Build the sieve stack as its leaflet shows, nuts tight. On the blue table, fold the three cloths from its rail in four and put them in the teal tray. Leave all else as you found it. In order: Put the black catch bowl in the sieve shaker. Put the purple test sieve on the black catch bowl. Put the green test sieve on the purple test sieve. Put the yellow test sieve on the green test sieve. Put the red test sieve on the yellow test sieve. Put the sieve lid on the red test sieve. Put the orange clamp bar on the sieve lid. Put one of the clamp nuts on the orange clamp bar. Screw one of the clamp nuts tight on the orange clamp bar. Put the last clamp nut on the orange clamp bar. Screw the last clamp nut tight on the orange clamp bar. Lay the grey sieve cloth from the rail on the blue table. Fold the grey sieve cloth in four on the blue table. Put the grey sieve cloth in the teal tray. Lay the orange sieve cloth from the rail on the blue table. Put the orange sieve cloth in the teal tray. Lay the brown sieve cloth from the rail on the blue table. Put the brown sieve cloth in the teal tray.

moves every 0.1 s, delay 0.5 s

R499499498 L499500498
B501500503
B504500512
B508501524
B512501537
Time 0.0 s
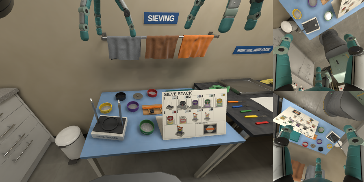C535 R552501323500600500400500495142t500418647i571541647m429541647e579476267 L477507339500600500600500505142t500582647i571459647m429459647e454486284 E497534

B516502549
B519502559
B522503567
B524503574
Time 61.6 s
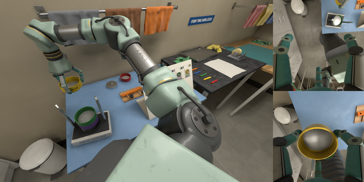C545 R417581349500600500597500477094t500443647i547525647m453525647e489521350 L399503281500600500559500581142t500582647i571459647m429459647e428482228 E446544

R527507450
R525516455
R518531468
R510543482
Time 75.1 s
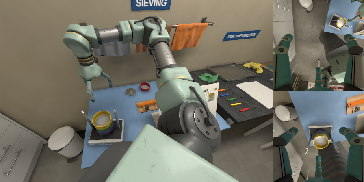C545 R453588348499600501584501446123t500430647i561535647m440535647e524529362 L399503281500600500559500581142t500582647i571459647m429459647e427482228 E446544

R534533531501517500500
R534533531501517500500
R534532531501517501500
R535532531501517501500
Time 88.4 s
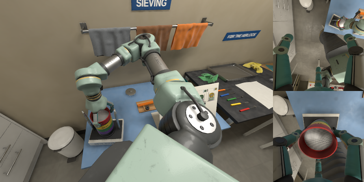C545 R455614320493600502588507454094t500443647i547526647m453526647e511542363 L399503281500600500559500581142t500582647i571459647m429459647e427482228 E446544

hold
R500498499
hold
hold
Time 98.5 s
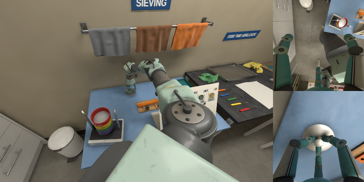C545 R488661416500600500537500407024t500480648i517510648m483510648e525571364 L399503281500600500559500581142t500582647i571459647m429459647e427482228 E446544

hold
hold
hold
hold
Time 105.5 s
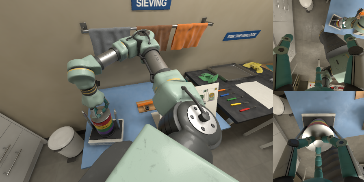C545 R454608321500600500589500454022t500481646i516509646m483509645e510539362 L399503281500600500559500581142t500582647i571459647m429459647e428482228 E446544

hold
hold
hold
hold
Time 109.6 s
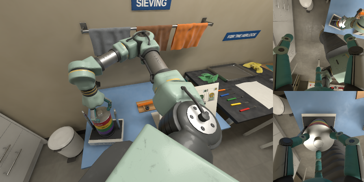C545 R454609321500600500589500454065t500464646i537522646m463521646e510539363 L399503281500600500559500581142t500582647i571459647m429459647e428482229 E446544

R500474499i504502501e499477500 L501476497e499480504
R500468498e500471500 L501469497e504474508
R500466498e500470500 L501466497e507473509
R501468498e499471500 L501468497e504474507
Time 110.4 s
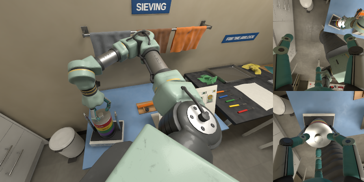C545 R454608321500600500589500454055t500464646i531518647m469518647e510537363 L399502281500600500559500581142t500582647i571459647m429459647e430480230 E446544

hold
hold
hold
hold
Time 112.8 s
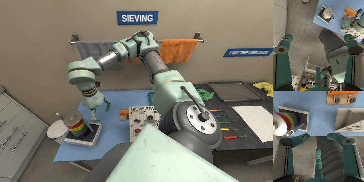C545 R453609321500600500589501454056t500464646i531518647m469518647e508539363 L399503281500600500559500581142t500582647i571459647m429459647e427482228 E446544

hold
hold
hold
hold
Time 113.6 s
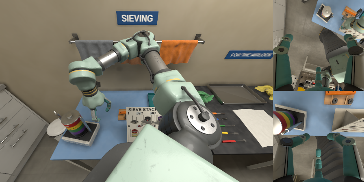C545 R455609321500600500589500454056t500464646i531518647m469518647e510539363 L400503281500600500559500581142t500582647i571459647m429459647e428482228 E446544

hold
E512504
E537513
L501501497 E565524
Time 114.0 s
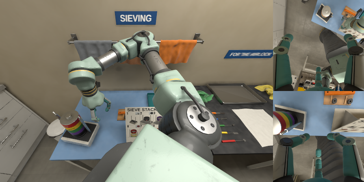C545 R454609321500600500589500454056t500464646i531518647m469518647e509539362 L399503281500600500559500581142t500582647i571459647m429459647e427482228 E446544

E582530
E576528
E552519
hold
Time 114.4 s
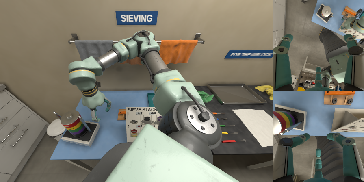C545 R456609322500600500588500452056t500464646i531518647m469518647e512539362 L400502283500600500560500580142t500582647i571459647m429459647e428482230 E447544

hold
hold
hold
hold
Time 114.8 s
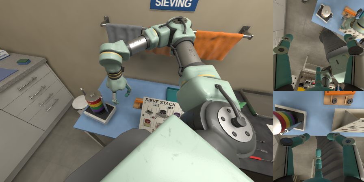C551 R486607333500600500569500428056t500464646i531518647m469518647e551537354 L421501312500600500581500558142t500582647i571459647m429459647e431479253 E465551

hold
R502499504500496500500
R505499509500492500500m499501500
R509500517500487500500
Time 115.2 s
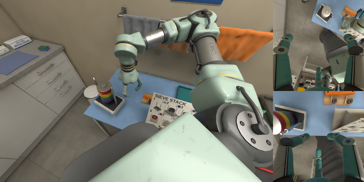C553 R492606334500600500565500424056t500464646i531518647m469518647e559536351 L426500317500600500585500553142t500582647i571459647m429459647e433479257 E468552

R511500522500483500500
R512500525500481500500
R512500526500480500500t500499500i501501500
R512500526500480500500
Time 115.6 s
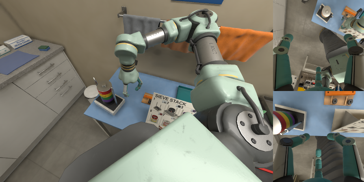C553 R493606335500600500568500426056t500464646i531518647m469518647e560536351 L426500317500600500585500553142t500582647i571459647m429459647e433479257 E468552

R512500526501479500500
R513500526501479500500
R513500525501479500500m499500500
R513501525500480500500
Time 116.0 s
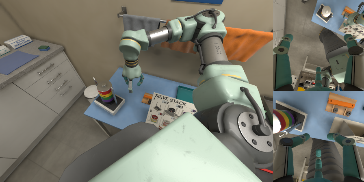C553 R497607344500600500582500442057t500464646i531518647m468519647e566536350 L426500317500600500585500553142t500582647i571459647m429459647e432479257 E468552

R513501524500480500500
R513504523500480499500
R514506521500480500500
R514509518500480500500
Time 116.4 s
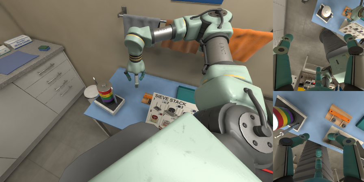C553 R501607353500600500594500465058t500463646i532519647m468519647e570535348 L426500317500600500585500553142t500582647i571459647m429459647e433479257 E468552

R515512516499480501500
R515516513498480502500
R516518511498480503500
R517521509498480503500
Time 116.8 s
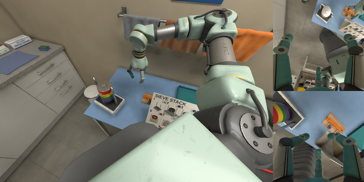C553 R506609362500600500599500488058t500463646i532519647m468518647e573536348 L426500317500600500585500553142t500582647i571459647m429459647e432479257 E468552

R517522508498480502500
R517522508498480502500
R516522507497480502500
R516522507497480503500
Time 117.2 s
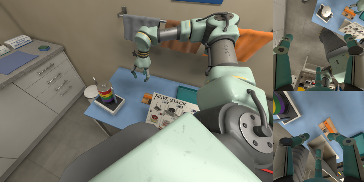C553 R511614368498600497599502512058t500463646i532519647m468519647e577539347 L426500317500600500585500553142t500582647i571459647m429459647e432479257 E468552

R517523507497480502500
R517523506498480502500
R517523505498480502500
R517524504497480503500
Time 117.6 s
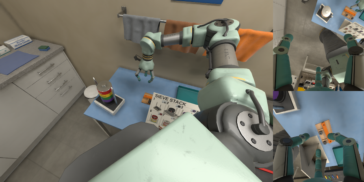C553 R517622371497600493593505536058t500463646i532519647m468519647e580543346 L426500317500600500585500553142t500582647i571459647m429459647e432479257 E468552

R518526503496481504500
R519528501496481505500
R520530499495482506500
R521531497495482507500
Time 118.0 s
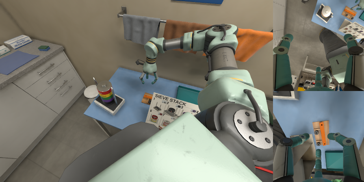C553 R523631373496599489582509557058t500463646i532519647m468519647e581547346 L426500317500600500585500553142t500582647i571459647m429459647e432479257 E468552

R521531496495482507500
R521531495495481507500
R521531495495481507500
R519529495495483506500
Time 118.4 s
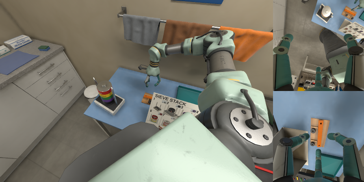C553 R529641374494598483566517573058t500463646i532519647m468519647e583552345 L426500317500600500585500553142t500582647i571459647m429459647e432479257 E468552

R517525495496485505500
R512519496497488504500
R509514496498491503500
R505507497
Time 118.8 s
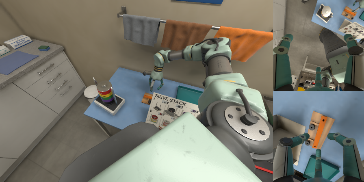C553 R536653373491596474546527584058t500463646i532519647m468519647e584559344 L426500317500600500585500553142t500582647i571459647m429459647e432479257 E468552

hold
R501499498500500500500
hold
hold
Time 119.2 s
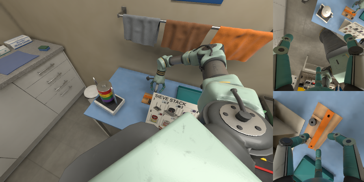C553 R541661372490594468531533589058t500463646i532519647m468519647e582564344 L426500317500600500585500553142t500582647i571459647m429459647e432479257 E468552

R499502497501500500500e495500502
R499506496503500499500i499499500m501499500
R498511493505500499500t500504499i494496498m506497498
R498515492506500498500t500502500i498499500m502499500
R499518490506500498500t500504499i494497498m506497498
R498518491506500498500t500500501i501501501m499501501
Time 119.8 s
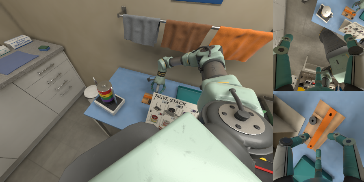C553 R542662372490594468529534589058t500463646i532519647m468519647e582564344 L426500317500600500585500553142t500582647i571459647m429459647e432479257 E468552

R499517493
R499515495
R499512497
R499508497
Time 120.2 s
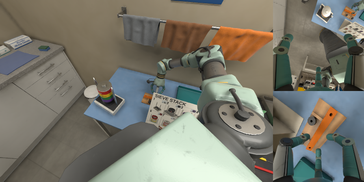C553 R542667370491596473530529591052t500465646i529517646m471517646e583565344 L426500317500600500585500553142t500582647i571459647m429459647e432479257 E468552

R499504498
hold
hold
hold
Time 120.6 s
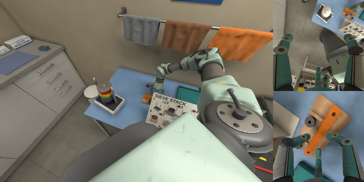C553 R542673369493597477530524592052t500465647i529517647m470517647e582568344 L426500317500600500585500553142t500582647i571459647m429459647e432479257 E468552

hold
R500499499
R500501499
R500502498
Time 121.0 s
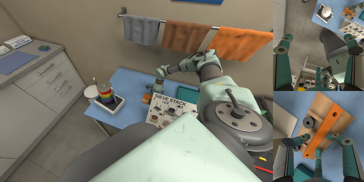C553 R541675368492597477530524592053t500465647i529517647m470517647e581569344 L426500317500600500585500553142t500582647i571459647m429459647e432479257 E468552

R499503498
R499502498
R500498498
Ri501501500
R500498498
hold
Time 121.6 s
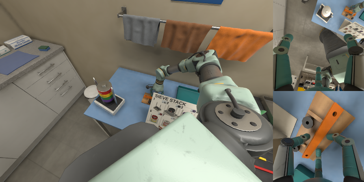C553 R542676368493597477530524592053t500465647i529517647m470517647e581570344 L426500317500600500585500553142t500582647i571459647m429459647e432479257 E468552

hold
hold
R499498498501500500500
R499498498503501499500
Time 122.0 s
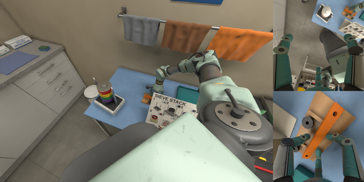C553 R542676368493597477530524592053t500465647i529517647m470517647e581570344 L426500317500600500585500553142t500582647i571459647m429459647e432479257 E468552

R499499498504501499500
R500499498506500498500
R500499497506500498500
R499499497505500498500
R499499498504500499500
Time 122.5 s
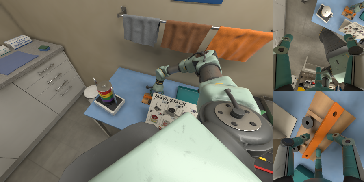C553 R541676368493597477530524592053t500465647i530517647m470517647e581570344 L426500317500600500585500553142t500582647i571459647m429459647e432479257 E468552

R499498498503500499500
hold
hold
hold
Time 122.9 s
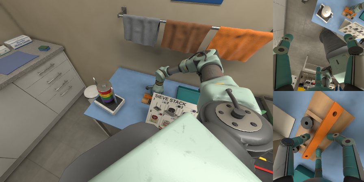C553 R542676368495598484531517593053t500465647i530517647m470518647e582569343 L426500317500600500585500553142t500582647i571459647m429459647e432479257 E468552

hold
R500499498
R500500498
hold
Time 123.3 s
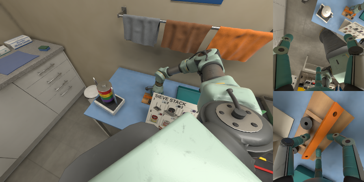C553 R541676368496599487532514594053t500465647i530517647m470518647e583568343 L426500317500600500585500553142t500582647i571459647m429459647e432479257 E468552

R499500498t500505500i496498500m504497500
Rt500513500i490494500m511494500
Rt500513500i490494500m511494500
Rt500513500i489494500m511494500
Rt500500499i489493500m511493500
Rt500502498
